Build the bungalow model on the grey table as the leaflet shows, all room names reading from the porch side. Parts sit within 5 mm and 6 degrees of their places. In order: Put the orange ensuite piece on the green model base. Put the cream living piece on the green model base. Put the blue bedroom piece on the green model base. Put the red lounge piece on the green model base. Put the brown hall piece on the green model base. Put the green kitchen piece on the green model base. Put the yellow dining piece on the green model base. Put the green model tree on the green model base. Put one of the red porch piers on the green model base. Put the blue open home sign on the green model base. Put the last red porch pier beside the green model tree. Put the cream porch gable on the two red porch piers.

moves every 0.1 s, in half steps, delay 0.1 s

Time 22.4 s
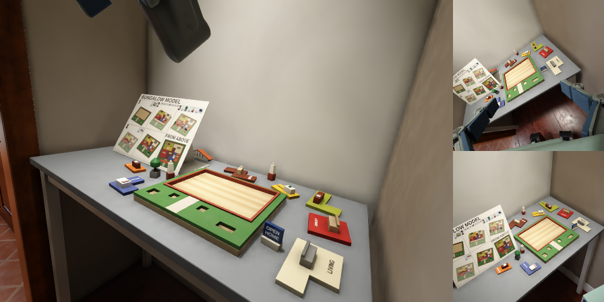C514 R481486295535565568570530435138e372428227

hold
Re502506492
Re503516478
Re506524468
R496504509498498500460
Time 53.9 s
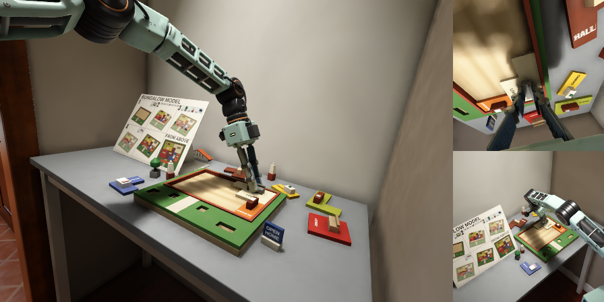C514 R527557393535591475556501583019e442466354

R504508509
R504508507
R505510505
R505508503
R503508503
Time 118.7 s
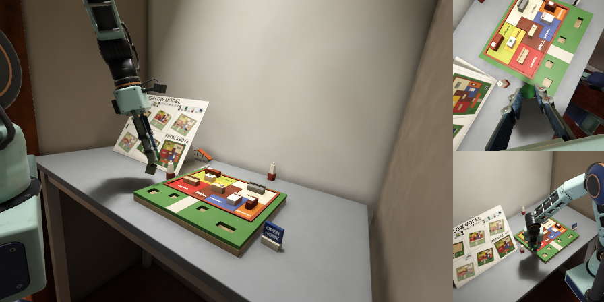C514 R451542393533594501512496401030e427411332

R508502477496536491500
R508502477498536489500
R506504477498536489500e483508521
R506504477499536487500
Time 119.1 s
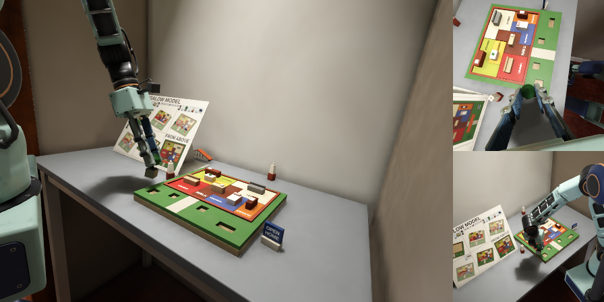C514 R453542387538592489484495401030e426412336

R505506479499534485500
R508506477499534485500
R506510477499532487500
R505512481499528487500
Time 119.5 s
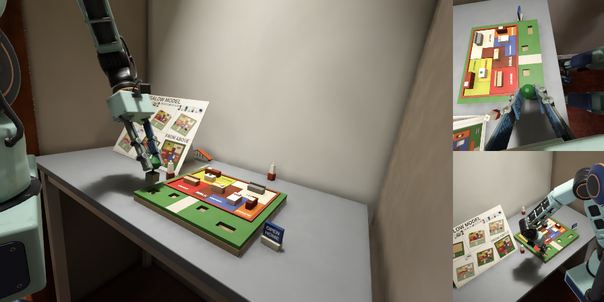C514 R454544382542588478458497409030e422415341

R503516486500520490500
R502516492500514492500
R501512494
hold
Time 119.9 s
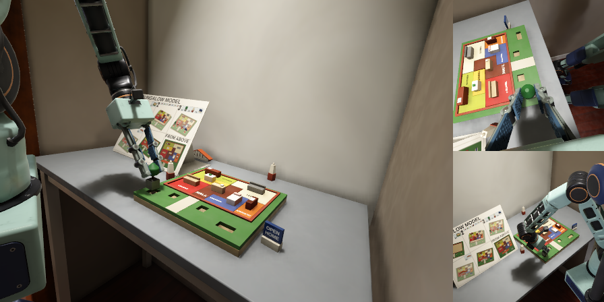C514 R455547380545584471446500416030e420418347

hold
hold
hold
R502504500
R502508499501500502500
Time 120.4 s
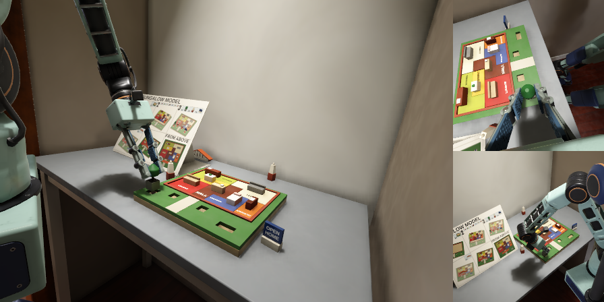C514 R455547379545584471446500416030e420418347

R502510499
R500510500
R500510502
R500510502
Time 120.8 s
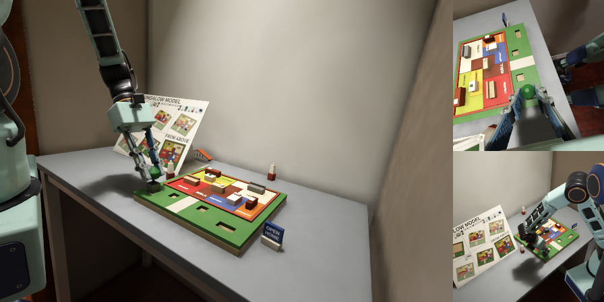C514 R455549379544585471446500416030e420419348

R500510500
R500510500500500500510
R500508500
hold
